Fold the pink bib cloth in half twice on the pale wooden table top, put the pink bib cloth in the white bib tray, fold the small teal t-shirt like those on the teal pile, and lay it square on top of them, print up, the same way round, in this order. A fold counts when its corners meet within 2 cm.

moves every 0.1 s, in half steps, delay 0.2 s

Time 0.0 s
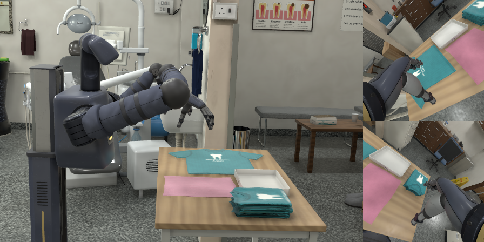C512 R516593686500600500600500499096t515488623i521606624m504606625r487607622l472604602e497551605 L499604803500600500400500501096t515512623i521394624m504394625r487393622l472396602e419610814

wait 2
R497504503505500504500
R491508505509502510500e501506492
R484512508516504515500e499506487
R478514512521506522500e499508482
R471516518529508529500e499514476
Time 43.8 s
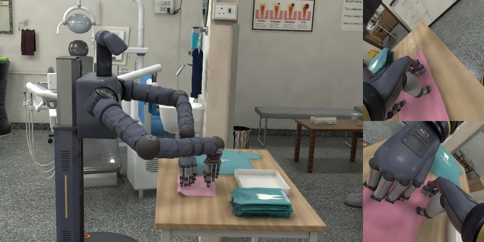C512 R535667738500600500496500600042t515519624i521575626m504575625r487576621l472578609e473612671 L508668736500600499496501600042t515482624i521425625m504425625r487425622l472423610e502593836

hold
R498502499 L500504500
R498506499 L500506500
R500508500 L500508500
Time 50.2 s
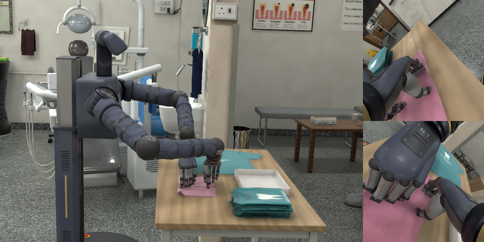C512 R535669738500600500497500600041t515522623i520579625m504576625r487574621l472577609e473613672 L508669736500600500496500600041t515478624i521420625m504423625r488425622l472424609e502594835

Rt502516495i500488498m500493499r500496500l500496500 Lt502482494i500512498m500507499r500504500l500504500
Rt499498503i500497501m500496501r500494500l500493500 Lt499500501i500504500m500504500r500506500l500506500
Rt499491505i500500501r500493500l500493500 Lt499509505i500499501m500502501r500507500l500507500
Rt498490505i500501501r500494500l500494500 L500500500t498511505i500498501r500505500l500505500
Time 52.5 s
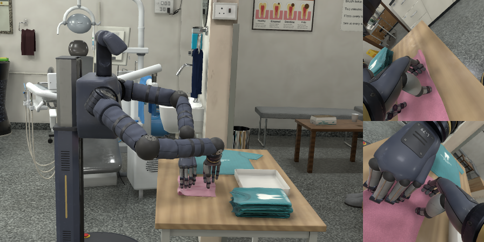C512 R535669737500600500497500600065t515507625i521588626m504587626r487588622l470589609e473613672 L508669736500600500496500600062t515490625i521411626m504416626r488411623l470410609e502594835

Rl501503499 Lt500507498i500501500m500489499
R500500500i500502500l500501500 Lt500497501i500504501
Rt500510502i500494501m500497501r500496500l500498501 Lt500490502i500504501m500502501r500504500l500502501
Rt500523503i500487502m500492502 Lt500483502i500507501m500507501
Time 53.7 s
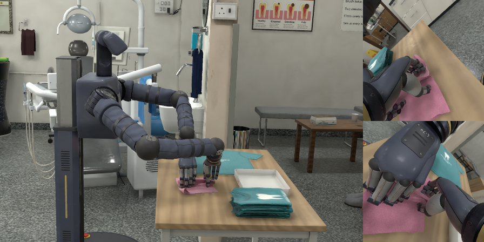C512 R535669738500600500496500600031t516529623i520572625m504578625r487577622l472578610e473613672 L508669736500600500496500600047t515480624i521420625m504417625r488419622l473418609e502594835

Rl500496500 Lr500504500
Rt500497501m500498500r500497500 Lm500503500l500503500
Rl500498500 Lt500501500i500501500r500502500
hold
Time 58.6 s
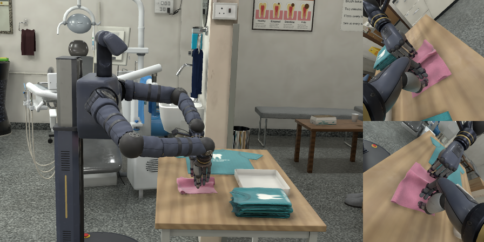C512 R523665720500600500496500600012t515534624i521561625m504561625r487561622l473563609e459608659 L520665756500600500495500600009t515465624i521441625m504440625r488438622l472437609e501594853

R500514500 L500514500
R500508500 L500510500
R500506500 L500506500
hold
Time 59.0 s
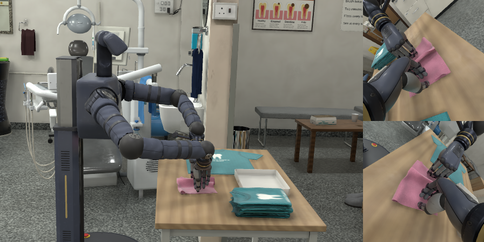C512 R523668720500600500496500600013t515533624i521561625m504561625r487561622l473563609e460609659 L520668756500600500495500600013t515467625i521439625m504439626r488438622l472437609e501596852

Lm500499500
Lt501500500
hold
Lm500499500
R498502499 L501502503
R499502497
R500502494 L500502504
R499502491t501499501 L499502508
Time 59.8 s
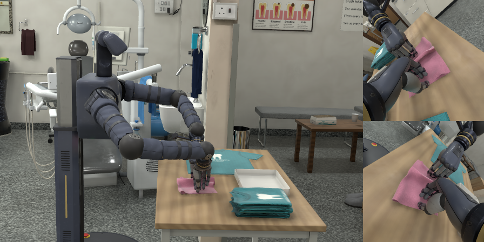C512 R523669720500600500496500600013t515533624i521561625m504561625r487561622l473563609e459609659 L520669756500600500495500600013t515467624i521439625m504439625r488438622l472437609e501596853

R499502491 L501502509
R499502491 L501502509t500501500
R500502489t501497501 L500502511
R500502489t500497501e497494497 L500502511
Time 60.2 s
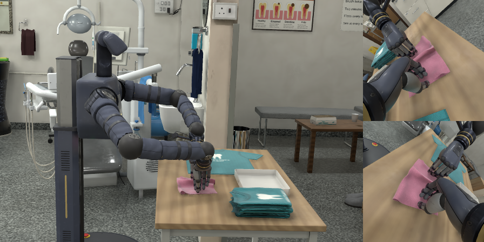C512 R523669718500600500495500600012t515534624i521561625m504561625r487561622l473563609e459609659 L520669758500600500495500600013t515467624i521439625m504438625r488438622l472437609e500596854

R500504489e497494497 L501502509
R500504489t500497501e497494497 L501502509t500501500
R499502487t500496501 L501502509
R499504487 L501502509
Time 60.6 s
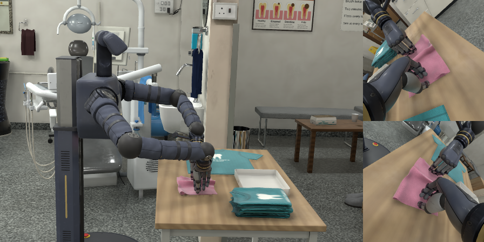C512 R523669716500600500495500600012t515535625i521561625m504561625r487561622l473563609e458607658 L520669760500600500495500600014t515467624i521439625m504438625r488438622l472437609e500596856

R500504489t500495500 L501502509i500501500m500501500
R500504489 L500502511
R499504491 L499502508
R501502492 L500502506
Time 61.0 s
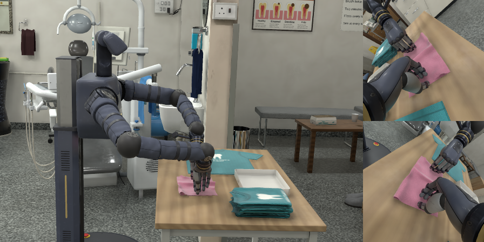C512 R523669714500600500496500600013t515533624i521561625m504561625r487561622l473563609e458607658 L520669762500600500495500600014t515468624i521439625m504439625r488438622l472437609e500596858

R500502494 L500502504
R500502494 L500502504
hold
hold
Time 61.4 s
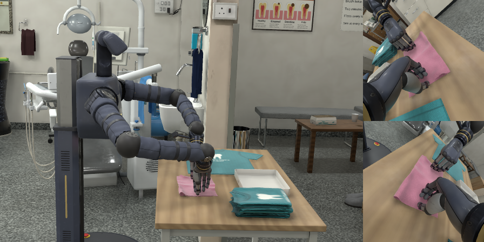C512 R523669713500600500495500600014t515532624i521561625m504561625r487561622l473563609e457607657 L520669763500600500495500600014t515468624i521439625m504439625r488438622l472437609e499596859

Lm500499500
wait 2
R501500498t500498501 L502500501
L501498503
R501498498 Le503488499
R499496497 L498496499
R496498498 L496496498
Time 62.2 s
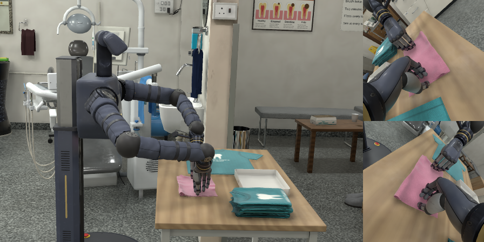C512 R523668712500600500496500600015t515532625i521561625m504561625r487561622l473563609e457607657 L521669763500600500495500600014t515468624i521439625m504438625r488438622l472437609e500595859

Rt499500500 L496498500
R496500500t500502500 L495500502i500499500
R494500500 L496500500
R494500500 L496500500
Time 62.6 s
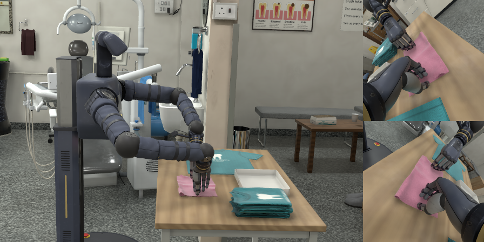C512 R522668712500600500496500600015t515531625i521561625m504561625r487561622l473563609e456607657 L520668763500600500495500600014t515468624i521439625m504438625r488438622l472437609e500594860

R496500500 L496500500
R496500500 L496500500
R496500500 L496500500
R494500500 L496500500
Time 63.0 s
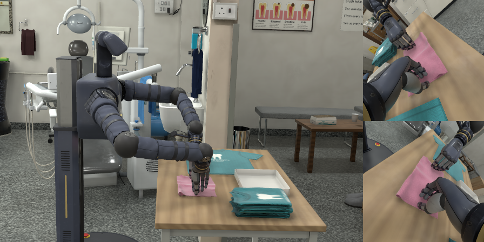C512 R521668712500600500496500600014t515532625i521561625m504561625r487561622l473563609e455606656 L519668763500600500495500600014t515468624i521439625m504438625r488438622l472437609e500594860

hold
L497500501
R498500499
hold
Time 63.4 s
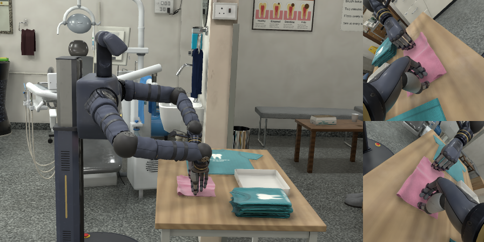C512 R520668712500600500496500600014t515532625i521561625m504561625r487561622l473563609e455606656 L518668763500600500495500600014t515468624i521439625m504438625r488438622l472437609e500593860

hold
R501494503t500497500i500504501m500503500r500504500l500504500 L500494500t500504500i500496500m500496500r500495500l500495500
R503488503t500488500i500512501m500512500r500512500l500510500 L503488499t500513500i500487500m500487500r500490500l500489500
R506480502t500486499i500514500m500513500r501512500l500511500 L505480498t500513500i500487500m500487500r500490500l500489500
R507476503m500510500r500510499l500510500 L508478497r500490500l500490500
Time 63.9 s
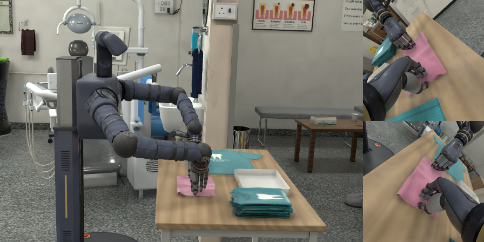C512 R520667712500600500496500600017t515531625i521563626m504563625r487563622l472565609e455606656 L518667763500600500495500600018t515470624i521437625m504436625r488436622l473434609e500593860

R511482505500502500500l500506500 L510482496
R515490506r500502500 L516490493500498500500
R521494506500504500500 L520494493500496500500r500499500
R525496508500506500500 L525496493500494500500
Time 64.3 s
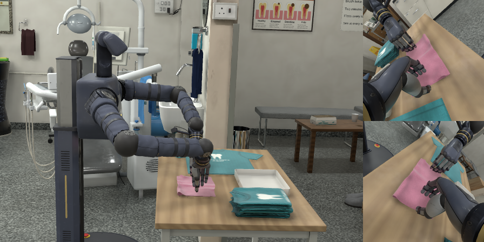C512 R522663713500600500497500600041t515519624i521575625m504575625r487575621l472577609e456605656 L520663763500600500495500600041t515481624i521425625m504425625r488425622l473422609e500592859

R525498508500508500500 L528498490500494500500
R527498509500506500500 L531500489500494500500
R529498508500506500500 L533500488500492500500
R529500509500506500500 L535500488500492500500
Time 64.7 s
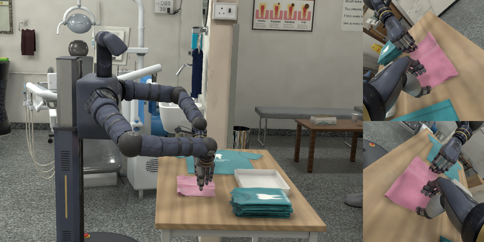C512 R527663714500600500501500600042t515518624i521575625m504575625r488576622l472578609e460607659 L526663761500600500491500600042t515482624i521425625m504425625r488424622l473422609e500593856

R529500509500506500500 L537498489500494500500
R531498508501506498500e521496513 L535498488501494498500e503500477
R529498508499506497500 L532500489501494498500e503498477
R527500509498506499500 L530500491498494499500e501504481
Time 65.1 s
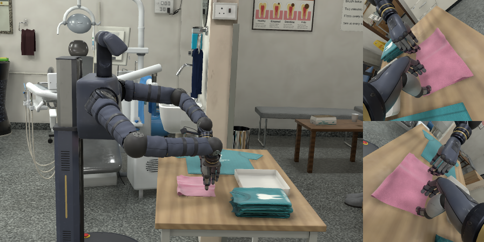C512 R534663716499600501505499600042t515518624i521575625m504575625r488576622l472578609e465607662 L534662758499600500486500599042t515482624i521425625m504425625r488424622l473422609e501594851

R525506508500506500500 L528506490498494499500e502506479
R525512508500504500500 L525512491e499514480
R519518506500504500500 L518516492500498500500e498518484
R511520505 L510518496500498500500e498514488
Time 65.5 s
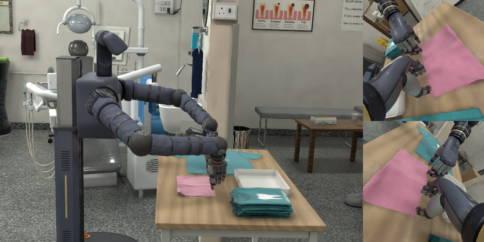C512 R540664718500600500510500600042t515518624i521575625m504575625r488576622l472578609e469608666 L540664756500600500482500598042t515482624i521425625m504425625r488424622l473422609e501596847

R504518502 L503518499e498510495
R500512500 L502512501
L500506500
hold
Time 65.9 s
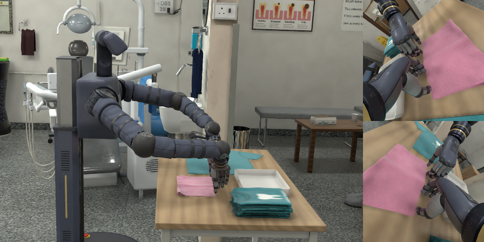C512 R543667718500600500511500599042t515518624i521575625m504575625r488576622l472578609e470609667 L542667755500600500480500598042t515482624i521425625m504425625r488424622l473422609e501598845

hold
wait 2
R498502499 L500502500
R496506500 L497504501
R496506500 L496506500
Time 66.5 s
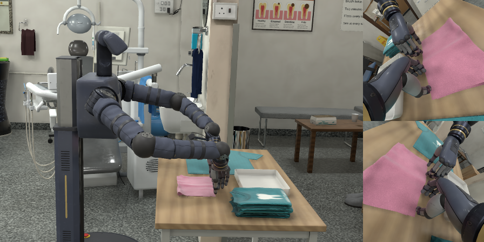C512 R542668718500600500511500599042t515518624i521575625m504575625r488576622l472578609e470609667 L542668755500600500481500598042t515482624i521425625m504425625r488424622l473422609e501598845

R496506500 L497506501
L498504499
hold
Rt500501501
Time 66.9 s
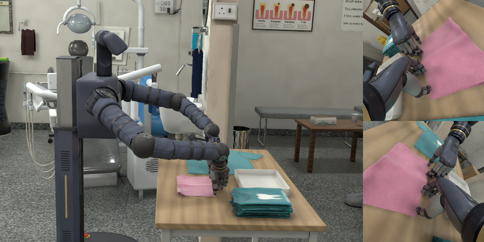C512 R542669719500600500511500599042t515518624i521575625m504575625r488576622l472578609e470610667 L542669755500600500480500598042t515482624i521425625m504425625r488424622l473422609e501599845

hold
Rt501501501
hold
R496504500 L497502501
Rt501500500 L496502500
R494504500 L496502500
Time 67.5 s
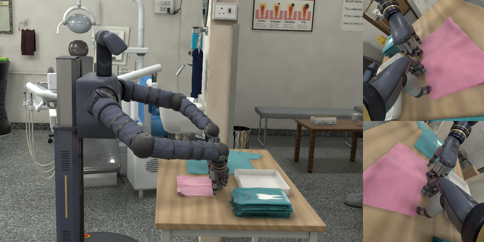C512 R541669719500600500511500599042t514519625i521575625m504575625r488576622l472578609e469609667 L541669755500600500481500598042t515482624i521425625m504425625r488424622l473422609e501599845

R494504500 L496502500
Rt502500499 L496502500
R496504498 L496502500
R494502500 L496502500
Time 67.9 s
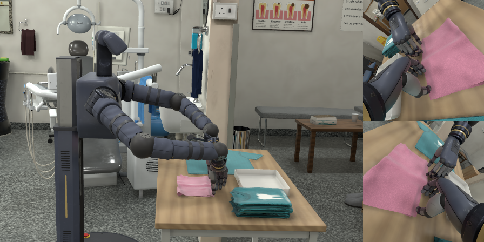C512 R540669719500600500511500599041t514519625i521575625m504575625r488576622l472578609e469609666 L540669755500600500480500598042t515482624i521425625m504425625r488424622l473422609e501599845

R494502500 L496502500
R494502500 L496502500
L496502500t501500501
R496502500 L496502500
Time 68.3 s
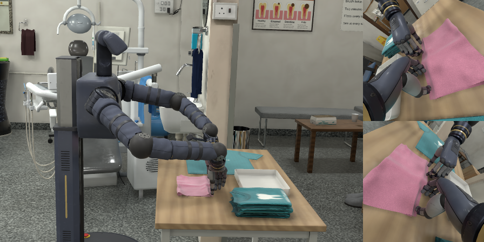C512 R539669719500600500511500599041t516519624i521575625m504575625r488576622l472578609e468609665 L540669755500600500480500598042t515482624i521425625m504425625r488424622l473422609e501598846

R496502500t500500501
R496502500 L497504501t501500500
L497504501
Lt502500500
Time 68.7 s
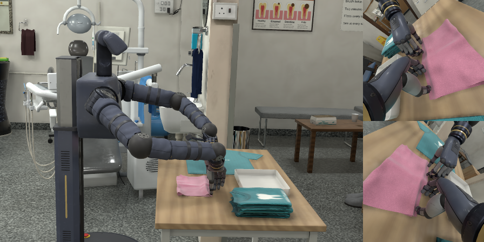C512 R538669719500600500511500599041t515519624i521575625m504575625r488576622l472578609e467609665 L539669755500600500480500598041t514481625i521425625m504425625r488424622l473422609e501598846

Rt501499500
Lt502501500
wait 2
R503502499 L503502499
R505502498 L504502500
R509502499 L506504500t501501500
R509502499 L508504501
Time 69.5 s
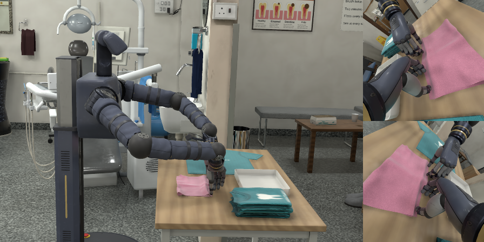C512 R538669719500600500511500599041t515519624i521575625m504575625r488576622l472578609e468609665 L539669755500600500481500598041t516481625i521425625m504425625r488424622l473422609e501598846

R511502500 L509502499
R511502500t499499500 L509502499t499501500
R511502500 L507504499t498500500
R509502499t498500500 L506502500
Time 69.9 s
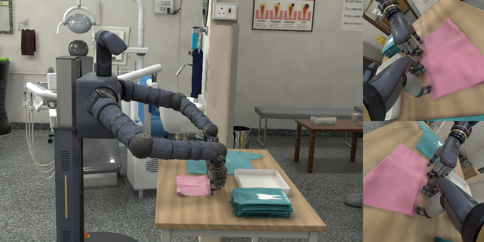C512 R540669719500600500511500599042t516518624i521575625m504575625r488576622l472578609e469610666 L540669755500600500481500598042t517482625i521425625m504425625r488424622l473422609e501599845

R507500499 L506500502
R503496499 L504496502
R503494499 L502494501t499500499
R501492498 L502492501t499500500
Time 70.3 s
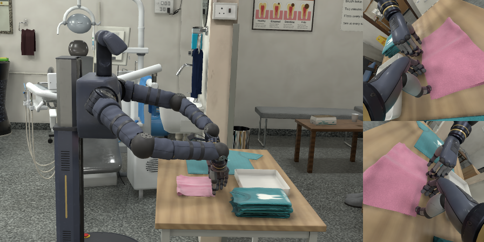C512 R541669718500600500511500599042t515518624i521575625m504575625r488576622l472578609e470610667 L542669755500600500481500598042t515482624i521425625m504425625r488424622l473422609e501599845

R501490498 L501490503
R501490498 L499492502
L499496502
Lt501500500
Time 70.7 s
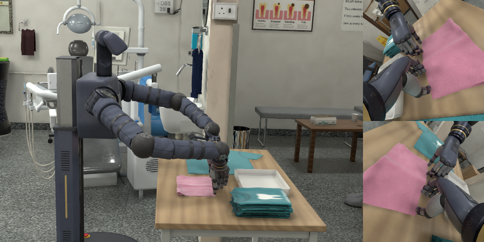C512 R542667718500600500511500599042t515518624i521575625m504575625r488576622l472578609e470609667 L542667755500600500480500598042t514482624i521425625m504425625r488424622l473422609e501598846

hold
hold
Rt500505500i500492500m500495500r500495500l500496500 L499500502t500495500i500505500m500505500r500505500l500507500
R499500497i500490500 L498500504l500510500
R498500495500502500500t500505500i500495500m500495500r500494500l500496500 L499500508t500495500i500505500m500505500r500505500l500504500
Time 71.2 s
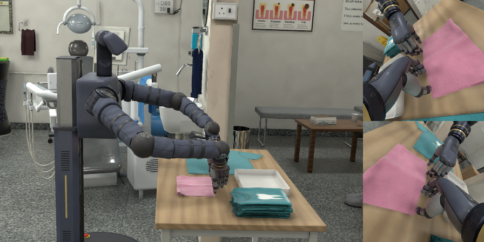C512 R542667718500600500511500599040t515519624i521574625m504574625r488575622l472577609e470609667 L542667756500600500481500598040t515481624i521426625m504426625r488425622l473423610e501598846

R499500493t500505500i500496500m500495500r500494500l500496500 L497500512t500496500i500505500m500505500r500505500l500504500
R497502490500504500500t500504500m500496500l500495500 L497500514t500496500i500504500m500505500r500505500
R497502490t500502500i499500500m500499500 L496502516t500496500
R497502490500502500500t501508498i500495499m500497499l500497500 L498502516500502500500t500491498i500504499m500502499e502490512
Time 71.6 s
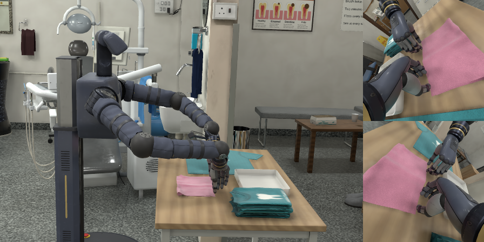C512 R541667716500600500513500599027t515525625i521566625m504567626r488567622l472571609e469609666 L541667758500600500481500598028t515475625i521433625m504433625r488432622l473431610e501598848

R497502490500504500500t500502500i500499500m500499500 L497500514t500498500i500501500m500501500e498494514
R497500492t501507498i500496499m500497499 L497500514e499500513
R497500492500502500500t500498501i500502501m500500501 L497502514m500500501
R498500495500502500500m500501500 L498500510
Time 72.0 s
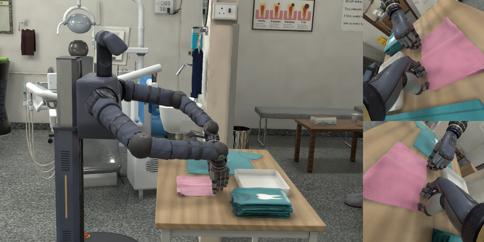C512 R541667714500600500515500599020t515530624i521564625m504565625r488566622l472568609e467609664 L541667761500600500481500598021t515471624i521435625m504435625r488434622l473432610e501597851

R500500496m500501500 L498500506
Ri500501500
hold
hold
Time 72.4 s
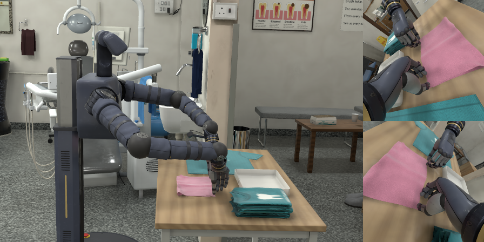C512 R541667713500600500516500599023t515528625i521566626m504566625r488566622l472568609e467609664 L540667763500600500481500598022t515472624i521434625m504435626r488434622l473432610e500597853

R497502501 L500502500
R497506501 L500506500
R496506500 L500506500
R496506500 L500506500
R496506500 L498506499
R497506501 L498506499
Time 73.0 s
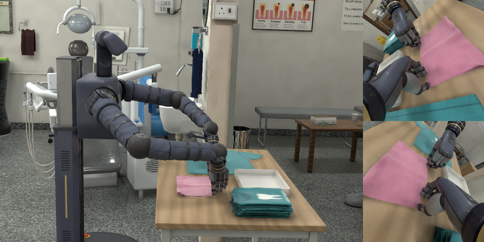C512 R540668713500600500516500599023t515528625i521566626m504566625r488566622l472568609e466609664 L540668762500600500481500598022t515472624i521434625m504435626r488434622l473432610e500598852

R497504501
hold
hold
R499504502t500505500i500495500m500496500r500495500l500495500 L501504498t500495500i500504500m500505500r500504500l500505500
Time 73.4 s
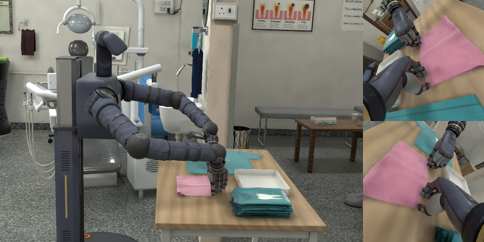C512 R540669714500600500516500599023t515528625i521566626m504566625r488566622l472568609e466609664 L540669762500600500481500598023t515472624i521435625m504435626r488434622l473432610e500598852

R498504504t500506500 L500504496i500505500m500506500r500505500
R500504504i500494500m500496500r500494500l500494500 L500504496t500494500i500505500m500506500r500505500l500506500
R500504504t500506500i500494500m500495500r500494500l500494500 L500504496t500495500i500505500m500506500r500505500l500506500
R500504504t500505500i500494500r500494500l500494500 L500504496t500495500i500505500m500506500r500505500l500506500
R500504504t500505499i500493499m500495500r500494500l501494500 L500504496t500495500i500506500m500506500r500505500l500506500
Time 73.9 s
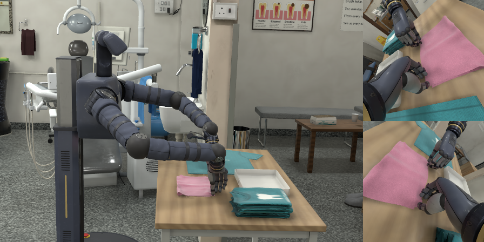C512 R540669714500600500516500599013t515533625i521560626m504562625r488560622l472562609e466610664 L540669762500600500481500598013t515468625i521439625m504441626r488439622l473437610e500598851

R500504504t500506499i500493499m500495500r500494500l501494500 L500504496t500494500i500506500m500506500r500505500l500506500
R498504504i500493499m500495500r500494500l500494500 L500504496t500494500i500507500m500506500r500505500l500506500
R498504504m500495500r500494499l500494500 L500504496t500494499i500507499m500506499r500505500l500506500
R498504504t500504500i500494499m500495500r500495499l500495500 L500506496t500493499i500508498m500505499r500506500l500505499
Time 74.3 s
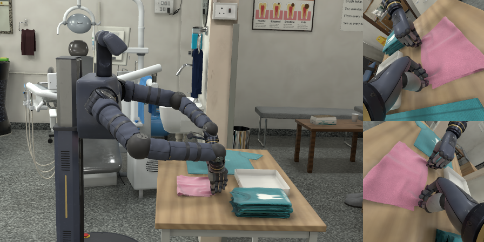C512 R540669715500600500516499599001t515539624i521554626m504555625r487553622l473555610e466610664 L540669761500600500481500598001t515462625i521445626m504448626r488445622l473445610e501598851

Ri500494499m500495500 Lr500506500
Rt501503500m500495500 Lt502485495i499510497m500504498
Rt502510497i499493498m500498499 Lt504472487i498517493m501507496
Rt503524490i498486494m500495497 Lt506461479i497523489m501510494
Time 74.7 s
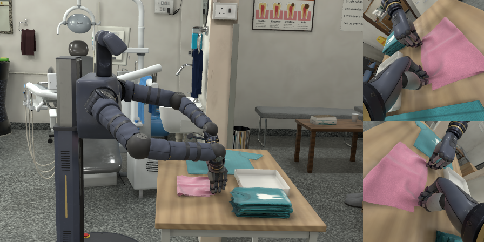C512 R539669716500600500516500599000t514538625i522552626m504550626r487547621l472549610e466610664 L540669760500600500481500598000t514460625i522448626m504453626r487452622l473451609e501598850

Rt505536482i497479490m501492495 Lt506462479
Rt506538479i497478489m501492495
Rt506537480
L499504502
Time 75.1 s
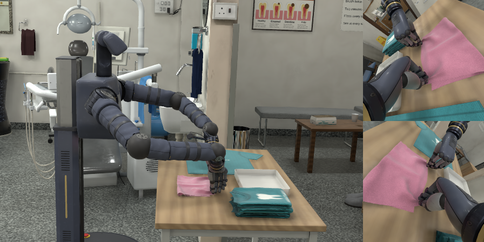C512 R539669716500600500516500599000t514541624i522550626m504547624r487547621l472549610e466610664 L540669760500600499481500598000t515458625i521449626m506454625r488453622l473451609e501598850

hold
Rt506534481 Lt505464480
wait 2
R500502500 L500502500
R500498500 L499498502
R498492499 L499492502
R498486499 L497486501
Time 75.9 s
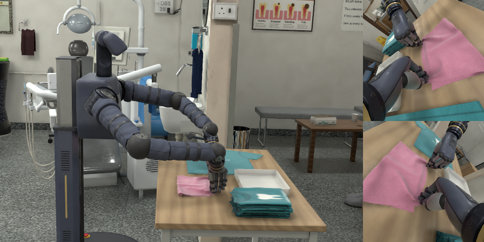C512 R539669716500600500516500599000t514544624i522551626m505547624r487547621l472549610e466610664 L540669760500600500481500598000t515457624i522448626m507454624r488453622l473451609e501598850

R496482500 L496482498
R496480500 L494480500
R494480500 L494480500
R494480500 L494480500
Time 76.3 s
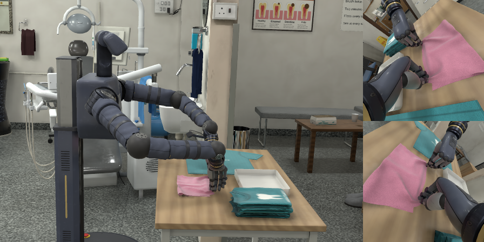C512 R539666716500600500516500599000t514546623i522550626m505549625r487547621l472549610e465608663 L539666760500600500481500598000t515457624i522447626m507454624r488453622l473451609e501596851

R494480500 L492480499
R491480501 L491480501
R491482501 L493482501
R492486499 L493486501e500484504
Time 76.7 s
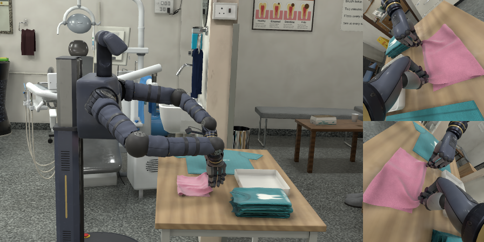C512 R537661716500600500516500599000t514546623i522550626m505549625r487547621l472549610e464607661 L538661760500600500481500598000t515457624i522447626m507454624r488453622l473451609e501593853

R494490500 L494490500e503486499
R496494500e498492495 L496494500
Re501494498
L500496500
